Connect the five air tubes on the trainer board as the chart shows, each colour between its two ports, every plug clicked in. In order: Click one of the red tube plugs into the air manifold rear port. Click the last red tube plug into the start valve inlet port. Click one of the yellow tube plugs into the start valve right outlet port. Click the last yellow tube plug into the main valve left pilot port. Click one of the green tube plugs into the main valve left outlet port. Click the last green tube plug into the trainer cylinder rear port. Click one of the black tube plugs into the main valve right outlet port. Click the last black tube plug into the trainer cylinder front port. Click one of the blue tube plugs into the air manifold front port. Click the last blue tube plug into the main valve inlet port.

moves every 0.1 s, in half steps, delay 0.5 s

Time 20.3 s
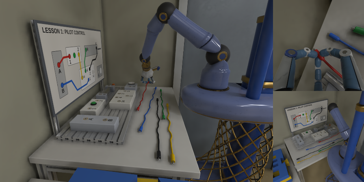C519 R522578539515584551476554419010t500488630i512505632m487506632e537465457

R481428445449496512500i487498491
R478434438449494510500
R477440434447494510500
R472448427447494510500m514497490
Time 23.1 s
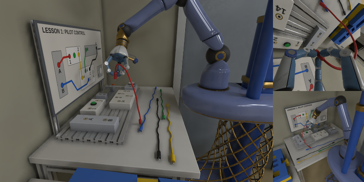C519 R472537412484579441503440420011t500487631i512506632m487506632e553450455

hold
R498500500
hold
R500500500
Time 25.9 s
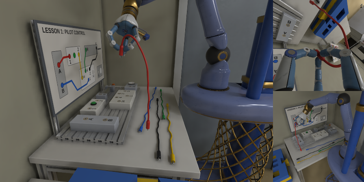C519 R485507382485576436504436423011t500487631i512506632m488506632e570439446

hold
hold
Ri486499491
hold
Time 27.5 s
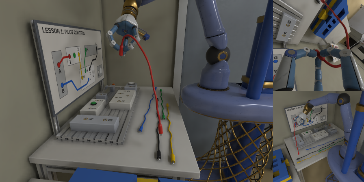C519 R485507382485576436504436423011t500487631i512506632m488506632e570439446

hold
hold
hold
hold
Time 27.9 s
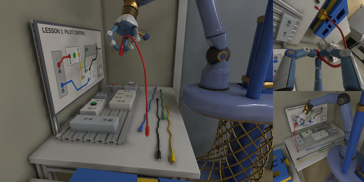C519 R485507382485576436504436423011t500487631i512506632m488506632e570439446

hold
hold
hold
hold
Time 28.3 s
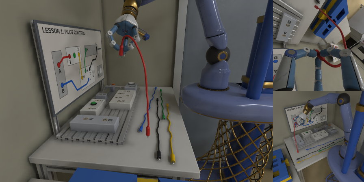C519 R485507382485576436504436423011t500487631i512506632m488506632e570439446

hold
hold
hold
hold
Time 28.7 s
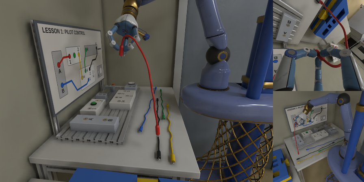C519 R485507382485576436504436423011t500487631i512506632m488506632e570439446

hold
hold
hold
hold
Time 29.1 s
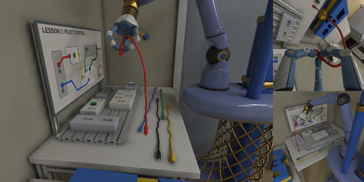C519 R485507382485576436504436423011t500487631i512506632m488506632e570439446

hold
hold
hold
hold
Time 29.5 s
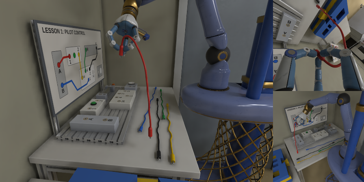C519 R485507382485576436504436423011t500487631i512506632m488506632e570439446

hold
hold
hold
hold
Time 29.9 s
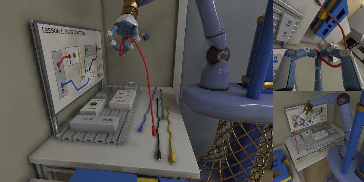C519 R485507382485576436504436423011t500487631i512506632m488506632e570439446

hold
Rm513497491
hold
hold
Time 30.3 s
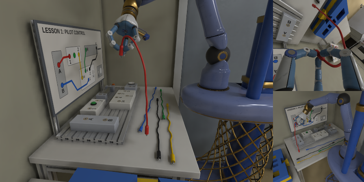C519 R485507382485576436504436423011t500487631i512506632m488506632e570439446

hold
hold
hold
hold
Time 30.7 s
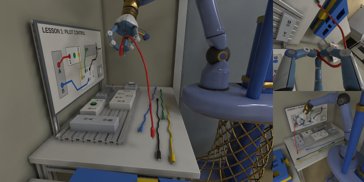C519 R485507382485576436504436423011t500487631i512506632m488506632e570439446

hold
hold
hold
hold
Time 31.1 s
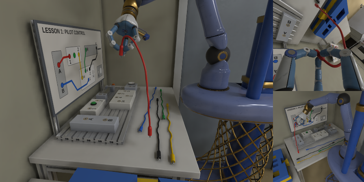C519 R485507382485576436504436423011t500487631i512506632m488506632e570439446

hold
hold
Rt501500500
hold
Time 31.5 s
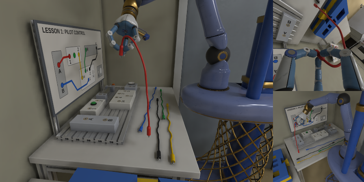C519 R485507382485576436504436423011t500487631i512506632m488506632e570439446

hold
hold
hold
hold
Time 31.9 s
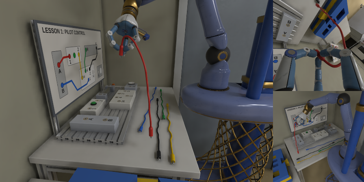C519 R485507382485576436504436423011t500487631i512506632m488506632e570439446

hold
R504522511501500496500
R506546522502500492500
R502566529502498490500
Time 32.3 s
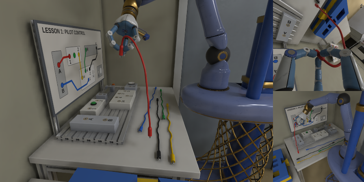C519 R485507382485576436504436423011t500487631i512506632m488506632e570439446

R493576533504498491500e463516501
R474582529504498491500
R455582521504498493500
R436578513
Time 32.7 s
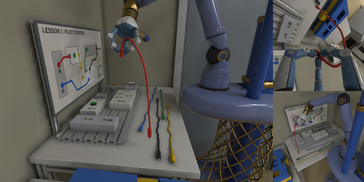C519 R486512384487576437502436423011t500487631i512506632m488506632e569440446

R425572507
R420566500500502500500
R418564500
R421564498500504500500
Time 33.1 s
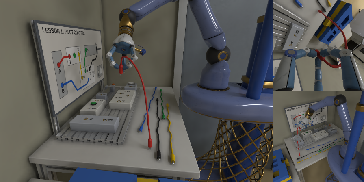C519 R482526390492578438500438422011t500487631i512506632m487506632e562443447

R427566499498506498500
R436564501496506497500
R446562503497504495500
R456554505497504493500
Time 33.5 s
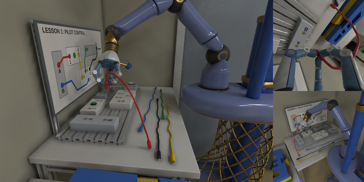C519 R464544391494579438499438421011t500487631i512506632m487506632e540461446

R464546505497504493500
R475536503497502495500
R483528503497502495500
R489516502
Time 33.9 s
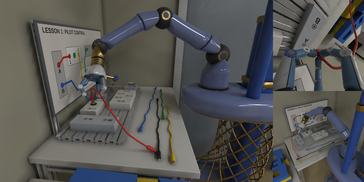C519 R451558391496578438494437422011t500487631i512506632m487506632e528479445

hold
hold
hold
hold
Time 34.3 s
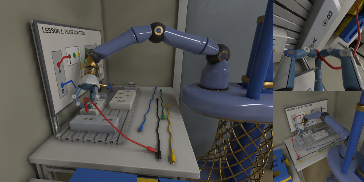C519 R445566392499577436490437423011t500487631i512506632m487506632e522492444

hold
R500498500
hold
hold
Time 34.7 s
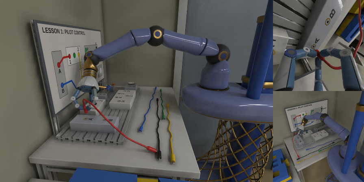C519 R444567392499577436490436424011t500487631i512506632m487506632e522494444

hold
R503510495497502504500
R508518491495504505500
R504516493497502505500
R497508493
R494506491
R495504493
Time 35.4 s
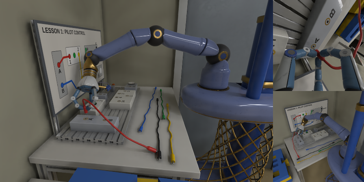C519 R444568392498576436490436424011t500487631i512506632m487506632e522493445

R496506497
R498506500
R500504500
hold
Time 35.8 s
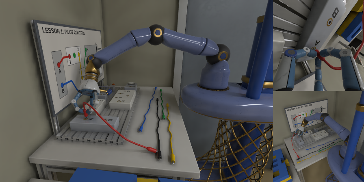C519 R444570390495575435491434425011t500487631i512506632m487506632e522493444

hold
R502504500513502498500m514497490
R502506502525502499500
R501504504531502500500t500504497i490494493m511494493
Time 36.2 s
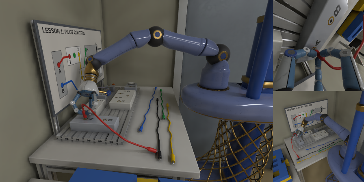C519 R444571389495575435491434425012t500487631i512507632m487507632e522495444

R501504506531502498500
R501504506531502498500i490494492
R501506506529500498500
R501504504520500500500i489496493
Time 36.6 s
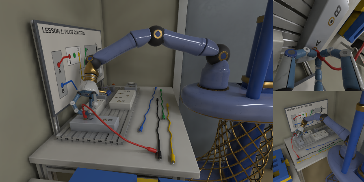C519 R444572389495579439490439421012t500487631i512507632m487507632e522494443

hold
hold
hold
Ri492497495m508497495
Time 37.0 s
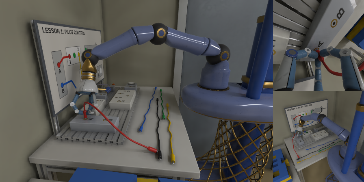C519 R444572391496591459489459409009t500490629i513505632m487505632e524492433

Ri497499499m503499499
Rt500499500i501500500m499500500
Rt500498500i501501500m499501500
R500504502t500497501i502501500m498501500
Rt500497500i502502500m498502500
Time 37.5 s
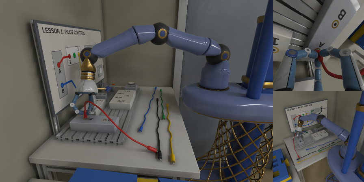C519 R444572391495593463489463408009t500490629i513505632m487505632e524492431

hold
Rt500498500m499501500
Rt500497502i501502500m499501500
Rt500497503m500501501
R500498498t500497503i500502501m500502501
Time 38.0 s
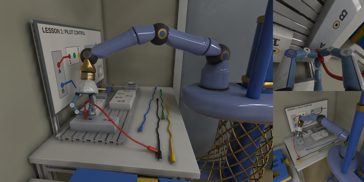C519 R444573391495593463489463408014t500487629i515506632m485506632e524492431

R499494494
R498490489
R498490487502502498500t500499500
R501492486
R500494490
hold
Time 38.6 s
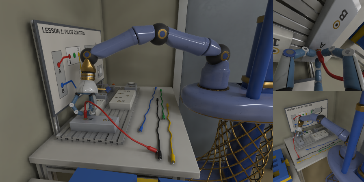C519 R444573391495593463489463408020t500483632i516509632m484509633e524492431

hold
hold
hold
Rt500503500i497499500m503499500
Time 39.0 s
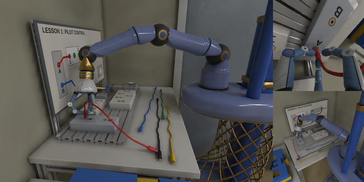C519 R444571389495593464488464408020t500482632i516509633m484509633e524493429

Rt500505500i495498500m504498500
Rt500500501i495497500m504497500
Rt500498500i496497500m504497500
Ri500500499m505497500
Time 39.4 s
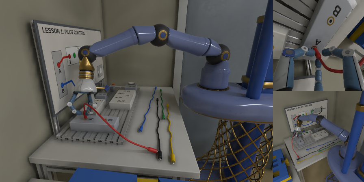C519 R444571388495593464488464408021t500482632i516509633m484509633e524493429

Rt500504498i495497497m504498497
Rt500511494i487493490m512494490
Rt500514492i484491487m514492487
R500500498502500500500i484491487m515492487
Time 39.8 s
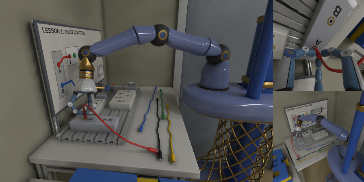C519 R444571389495593464488464408014t500483633i512508633m488507633e524493429

R499500496511500498500t500515490i484490486m516491486
R499502496519500498500t500516489i482490485m518491485
R499508496515500499500t500517487i482490484m518491484
R501514496i482490485m518491485
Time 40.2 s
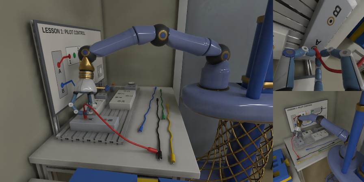C519 R444571389495593464488464407011t500483632i511506632m490505632e524493429

R501518496
R499520496500498500500
R499520496
hold
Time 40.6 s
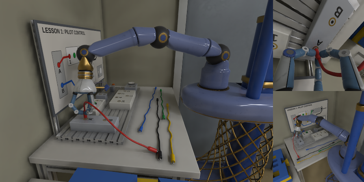C519 R444571389497596473487473405010t500483633i510505631m490504631e524497426

hold
R500502498
R500494498
R500492500
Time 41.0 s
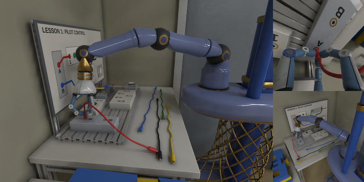C519 R444573389496597474488474404010t500484632i510506631m490505631e524498425

Rt500516488i485491488m516492488
Rt500514489i486492490m514493490
Rt500513491i488493492m512495492
R500496498t500510493i490494493m510495493
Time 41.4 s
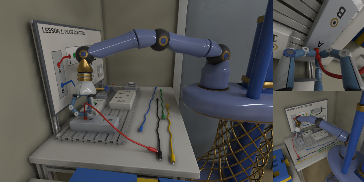C519 R444573389497597474488474404009t500484632i510506631m490505631e524498425

Rt500504498i496498498m504498498
R500498498t500499500i500500499m500500499
R500500500t500499500i501501500m499501500
Rt500498499i501501499m499501499
Rt500497499i501501499m499501499
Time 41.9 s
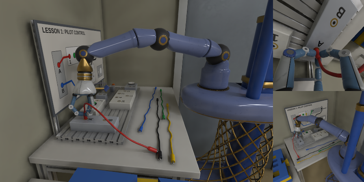C519 R444572389497597474488474404010t500484633i510506632m490504632e524498426

R501498506t500495500i505503500m494504500
R503492523t500490500i511507500m489507500
R508486542t500491501i512507501m489508501
R515478558500502500500t500495500
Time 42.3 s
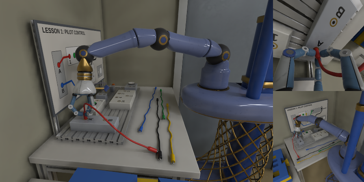C519 R444572389497597474488474404013t500482633i511506632m488505632e524498425

R524472564502506498500m496503501e521432519
R544472546507518497500
R566476518511532496500
R593476493515542495500
